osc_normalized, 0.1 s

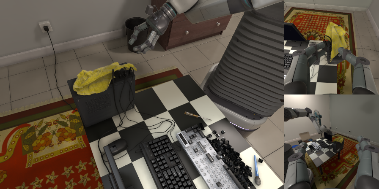R 650 -39 649, -28 96 -7, 96 29 3, 126, tips 0 -75 146, 12 74 147, -12 74 147. L 478 615 406, 39 68 -62, 87 -50 0, 34, tips 0 26 145, 12 -25 146, -12 -25 146. Camera 170 1085 839, 29 -53 -80, -84 -54 5

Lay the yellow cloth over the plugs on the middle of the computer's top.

[0.002, 0.003, -0.001, 0.000, 0.000, 0.000, -1.00, 0.000, 0.000, 0.000, 0.000, 0.000, 0.000, 0.000, 0.000, 0.000, -0.026, -0.040, -0.069, 0.064, -0.034, 0.019, 0.56, 0.000, -0.010, 0.000, 0.000, 0.009, 0.000, 0.000, 0.009, 0.000]
